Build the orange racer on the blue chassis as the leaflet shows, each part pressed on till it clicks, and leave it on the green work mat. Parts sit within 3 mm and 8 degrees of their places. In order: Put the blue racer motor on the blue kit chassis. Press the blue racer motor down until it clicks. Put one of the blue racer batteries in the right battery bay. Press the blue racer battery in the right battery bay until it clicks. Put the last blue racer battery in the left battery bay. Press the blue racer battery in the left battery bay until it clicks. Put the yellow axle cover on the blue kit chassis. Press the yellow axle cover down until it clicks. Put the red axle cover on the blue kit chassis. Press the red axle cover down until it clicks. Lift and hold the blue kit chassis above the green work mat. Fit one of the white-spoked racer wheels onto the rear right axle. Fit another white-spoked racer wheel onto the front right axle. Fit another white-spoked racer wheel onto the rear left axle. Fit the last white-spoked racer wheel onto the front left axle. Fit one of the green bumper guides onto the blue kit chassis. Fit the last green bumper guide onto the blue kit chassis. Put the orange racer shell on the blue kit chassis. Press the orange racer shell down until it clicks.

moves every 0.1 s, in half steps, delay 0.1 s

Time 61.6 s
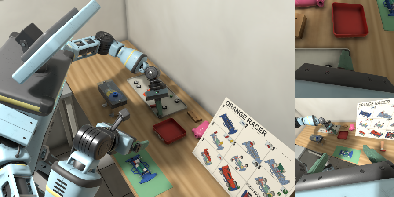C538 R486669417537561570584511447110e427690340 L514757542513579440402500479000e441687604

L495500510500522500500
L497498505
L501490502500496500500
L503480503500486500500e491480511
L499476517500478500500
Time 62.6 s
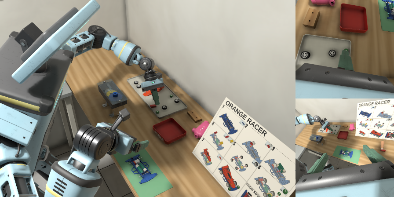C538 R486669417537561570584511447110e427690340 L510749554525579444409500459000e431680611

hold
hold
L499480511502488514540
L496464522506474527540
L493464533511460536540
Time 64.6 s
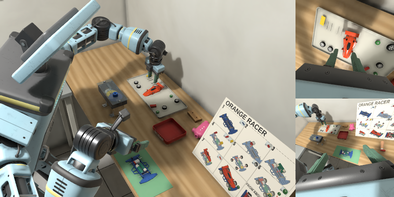C538 R486669417537561570584511447110e427690340 L505740597488597520565523428041e439667607

L497502555538440493500
L497504555538442489500
L497506553541444484500
L497508553542446481500
L496510551542446479500
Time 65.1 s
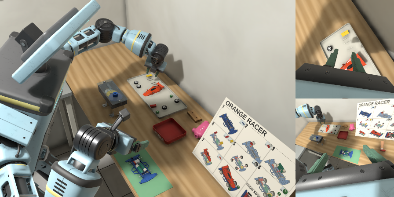C538 R486669417537561570584511447110e427690340 L503741614478585548595530491041e444669603

L498512549543448477500
L497518547541454475500
L498522542537462477500
L496526535528470481500e516514483
L497526524521480486500e513514486
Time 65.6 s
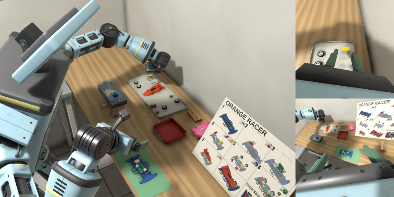C538 R486669417537561570584511447110e427690340 L502746626470570565593505537041e449674599

L499514511510490491500
L499506502
L500500500500500500500
hold
L499502502
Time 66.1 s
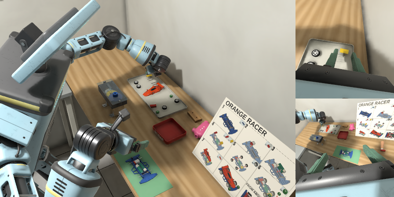C538 R486669417537561570584511447110e427690340 L502748628470568567591500541041e450675598

L494512514
L490522528
L488526531
L489524526
L492520517
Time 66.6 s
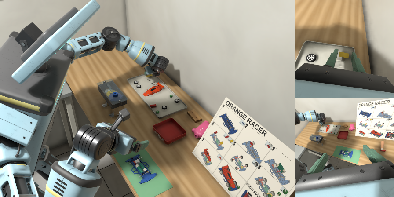C538 R486669417537561570584511447110e427690340 L499753634470568567591500541041e449678599

L497516509
L499512504
L501508502
hold
hold
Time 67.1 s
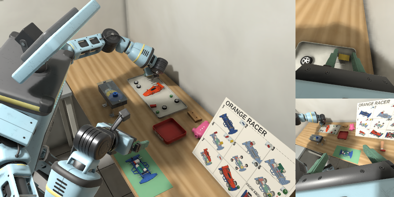C538 R486669417537561570584511447110e427690340 L499756635470568567591500541041e449680598

L500500500500498500490
hold
hold
L500500500500500500497
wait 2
L500492500
L500484500
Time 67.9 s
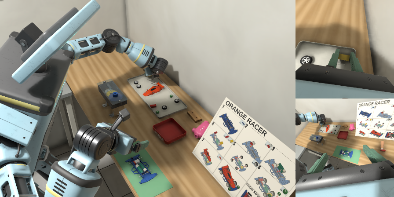C538 R486669417537561570584511447110e427690340 L499756635469568567591500542033e449680598

L500472500
L503462497500504500500
L517458480496514501500
L535458456491526505500
L556464427487544506500
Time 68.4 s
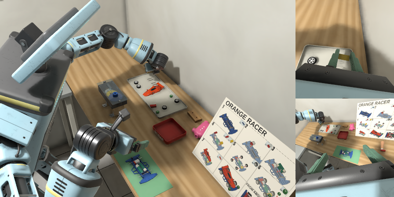C538 R486669417537561570584511447110e427690340 L502747632474569567594502535033e447675601

L568472405483556507500e512470490
L568480392483560507500e513476488
L564488385483562505500e518480484
L557494381483562505500
L549492377485560505500
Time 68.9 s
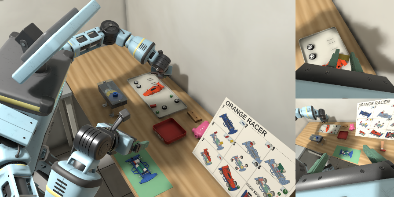C538 R486669417537561570584511447110e427690340 L521741601509580560596509475033e451667597

L540496375487558504500
L535496373487558504500
L527498371488558501500e517490480
L518500370488558501500e518488478
L511500367488558501500
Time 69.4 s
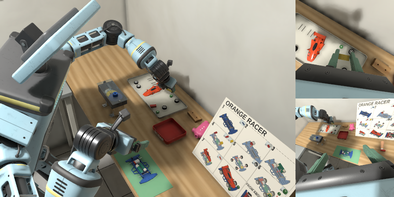C538 R486669417537561570584511447110e427690340 L530740566534586538568506426033e456665592

L505500367489556499500
L494502368489556497500
L488500368489554497500e519498473
L482502368491554497500e521500471
L476502369490554495500e517504474
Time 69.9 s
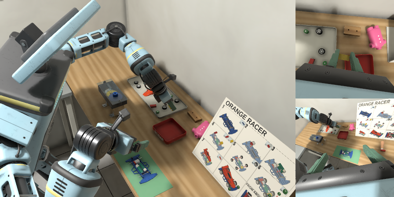C538 R486669417537561570584511447110e427690340 L529740533547587510526497403033e460666587

L468504372488554495500e515506475
L463504373488554493500e517508472
L453506376489554493500e518514470
L447506378489552491500e517516472
L442504380486552489500e516518468
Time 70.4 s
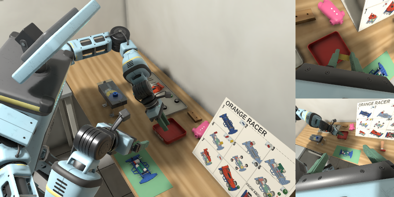C538 R486669417537561570584511447110e427690340 L518741494549583473470487406033e466669577

L436508383486552489500e515522466
L431510387486552489500e516528462
L427516392486550487500e514534463
L428518404486544487500
L434520419488538489500
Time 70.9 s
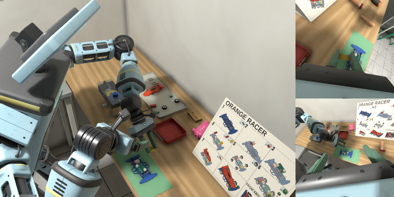C538 R486669417537561570584511447110e427690340 L501744466539574445431484429033e470674568

L449522440491530492500
L467518458492520494500
L484512480495510497500e501514489
hold
hold
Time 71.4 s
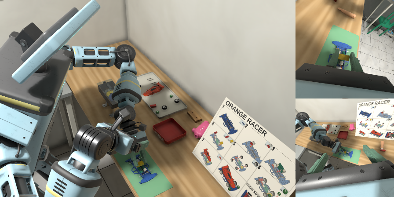C538 R486669417537561570584511447110e427690340 L491749454531568433418484446033e471683562

L500500500500500500500
L503502497500500500496
L516506477
L527512459
L526516461499500498500
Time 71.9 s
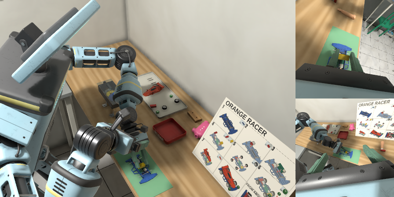C538 R486669418537561570584511447110e427690340 L494750450531568433418484446033e472683560

L516518477
L505516490
L501512498e502502493
L502508499e503496495
L502506501
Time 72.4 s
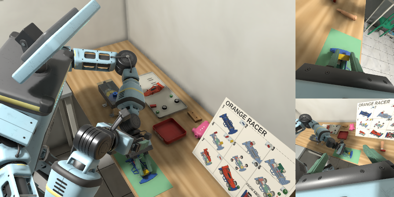C538 R486669417537561570584511447110e427690340 L497754446531567433417484446033e473686553

hold
L503502503502500499500
L502502501506500492500
L500504500509500487500
L498506499510500485500
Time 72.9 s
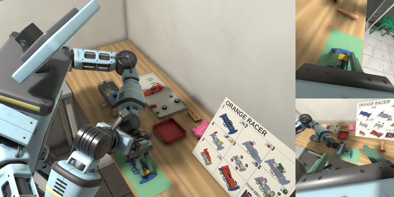C538 R486669417537561570584511447110e427690340 L498754446534568435417489445033e473686552

L498510501510500485500
L500512500507500489500
L500512500503500497510
L500510500502502501504
hold
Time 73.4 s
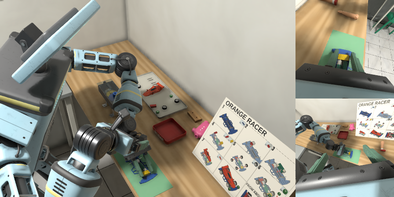C538 R486669417537561570584511447110e427690340 L497756446540568439416500445042e473688551

hold
hold
L500496500
L501492502
L497490505
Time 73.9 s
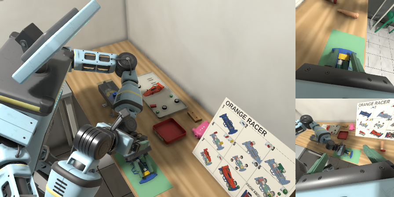C538 R486669417537561570584511447110e427690340 L497755446539568439416500446039e473688551

L493492511500500500490
L487494519500500500490
L483496526499500498490
L479496527
L480496525
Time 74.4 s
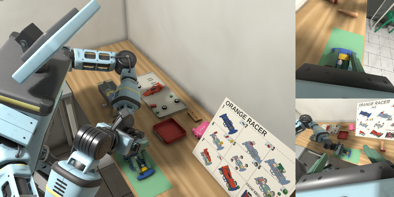C538 R486669417537561570584511447110e427690340 L494754451540568438416500446038e472688555

L488498516
Le501492502
hold
hold
hold
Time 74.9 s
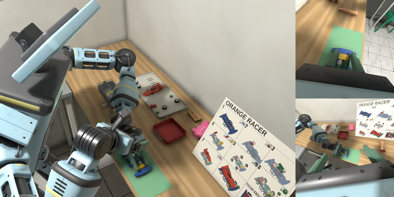C538 R486669417537561570584511447110e427690340 L492753453540568438416500446038e471687559

hold
L500504500
L500508500
L500510500
L500508500
L500508500
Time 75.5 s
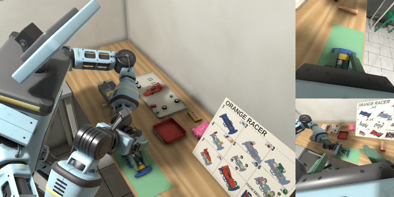C538 R486669417537561570584511447110e427690340 L492755453540568438416500446038e471688559

L500506500500500500510
hold
hold
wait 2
L500494500
L500488500
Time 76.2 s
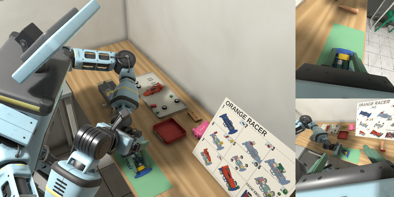C538 R486669417537561570584511447110e427690340 L492756453540568438416500446048e471689558

L495486506
L491490511500500500460
L487494519500500500460
L484496523500500500460
L480500525500502500473
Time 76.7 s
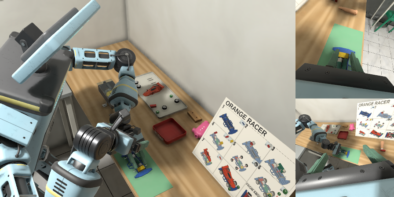C538 R486669417537561570584511447110e427690340 L490753456540568439416500446027e470688561

L482502524e494496523
L490502515
hold
hold
hold
hold
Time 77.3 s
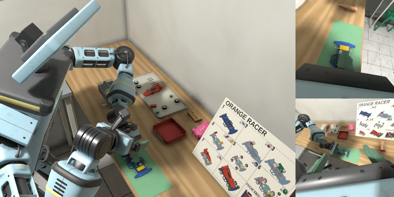C538 R486669417537561570584511447110e427690340 L487753460539568438416500446000e469688566

L513504480
L524508462
L521510465
L513508480500502500500
L504506493
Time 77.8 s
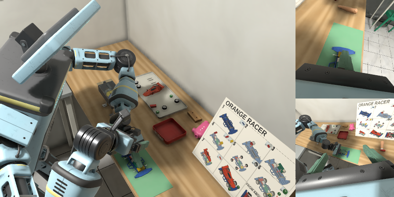C538 R486669417537561570584511447110e427690340 L491755454539568438415500447000e471689560

L502506499
hold
hold
L499516504
L497524505
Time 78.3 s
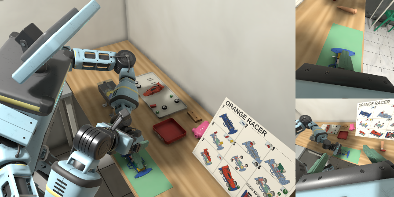C538 R486669417537561570584511447110e427690340 L491755453539567437415500447000e470690559

L496532507e497514497
L496540507
L497544509
L497546509
L497548509
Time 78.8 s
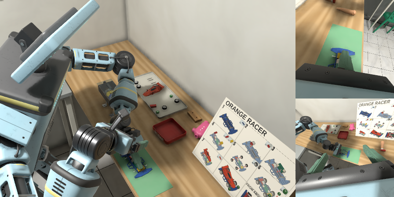C538 R485669417537561570584511447110e427690340 L491755453540565435415501448000e470691560

L497550509
hold
hold
R506502498 L504502499500500500510
L504502499500500500505
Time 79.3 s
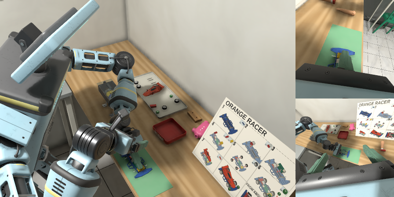C538 R486670417537561570584511447110e427690340 L490755454541564434415501448006e469693562

hold
hold
R498500501
L501504502506498505500
L503506503511496507500
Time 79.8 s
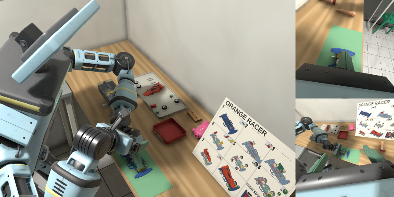C538 R486669417537561570584511447110e427690340 L491755453540565435415501447000e469692561

L502506501511498507500e513470480
hold
L499506502
hold
hold
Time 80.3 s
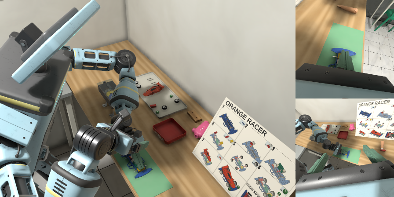C538 R486670417537561570584511447110e427690340 L492755453539569438415500447000e471688558

L500502500
L500498500
L503498503
L506498505
L505504503
L502508501
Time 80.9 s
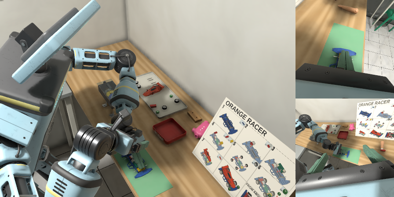C538 R486670417537561570584511447110e427690340 L492755454539569439415500447000e471688559

L499516502
L497526505
L496536507
L497544509
L495550510506498505500e498518492
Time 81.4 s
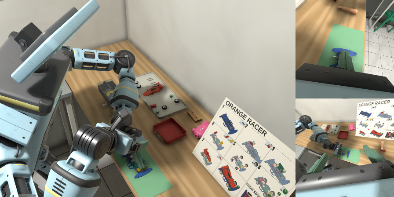C538 R485669417537561570584510447110e427690340 L492755454540567437415501447000e470690560

L495556510
L497558511
hold
R506502500 L504502499500500500500
hold
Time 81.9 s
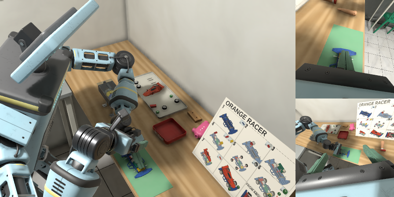C538 R485670417537561570584511447110e426690340 L492755454541564435415501447000e469692562

hold
L500504500
hold
hold
R502502499 L501506502504500505500
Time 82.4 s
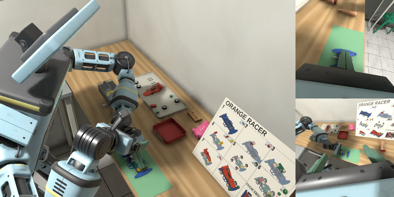C538 R486670417537561570584511447110e427690340 L492755454541564435415501447000e469692561

L501506502509498508500e511474482
L500508500508498506500
L500508500505498503500
hold
hold
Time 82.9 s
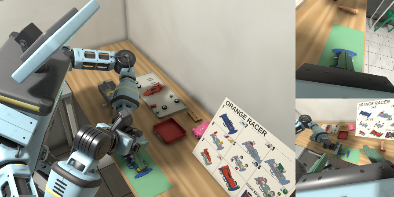C538 R486670417537561570584511447110e427690340 L493755453539568438415500447000e471688559

L499506502501500502500
L499504502
L501496502
L501478502
L503458503501498502540e507460502
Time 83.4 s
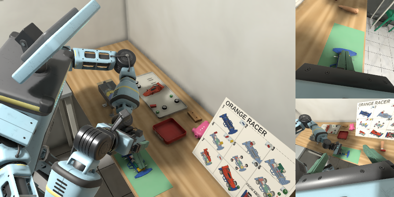C538 R486670417537561570584511447110e427690340 L493755454539569439416500446000e471688559

L514452519504486507540
L530456539506472515537
L545466560508456521500
L554474576509442524500e497462520
L555482586509436524500e497468518
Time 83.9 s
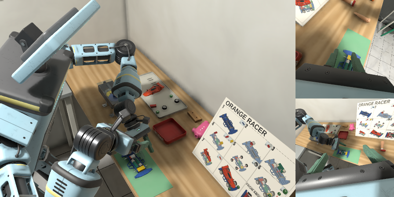C538 R486670417537561570584511447110e426690340 L501743466545578456438492422041e472675563

L551488589511436522500e495476518
L544494591509436518500e494484516
L539492591509434516500e496486514
L533498592508432514500e496492514
L528496594507432510500e494494516
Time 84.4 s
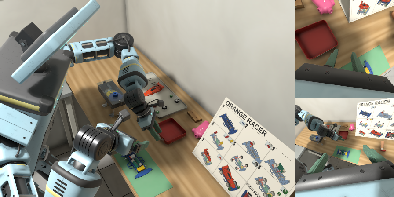C538 R486670417537561570584511447110e426690340 L512740489547588488491492401041e470671567

L521498594509434508500e495494512
L517500593509434508500e497498509
L511500593510432505500e497500509
L506502592509432503500e497502509
L501502589511432501500e496502507
